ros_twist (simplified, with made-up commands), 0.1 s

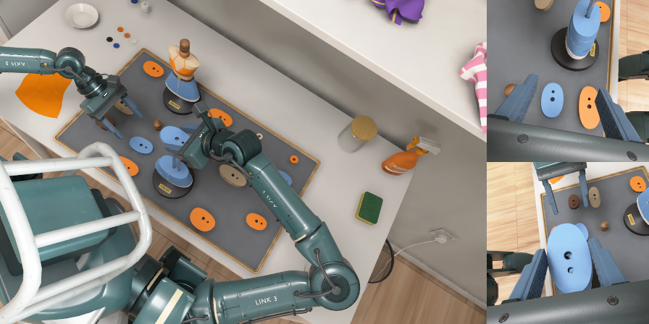R 355 -20 306, 1 71 -71, 100 -3 -1, 51. L 368 148 159, -1 -71 -70, -100 1 0, 71. Base. Camera 60 -212 1074, 40 4 -92, 51 -84 18

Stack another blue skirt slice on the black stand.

right_twist: {linear: {x: -0.010, y: -0.002, z: -0.005}, angular: {x: 0.00, y: 0.00, z: 0.00}}
right_gripper: {position: 0.047}
left_twist: {linear: {x: 0.000, y: 0.000, z: 0.000}, angular: {x: 0.00, y: 0.00, z: 0.00}}
left_gripper: {position: 0.071}
cmd_vel: {linear: {x: 0.000, y: 0.000}, angular: {z: 0.00}}
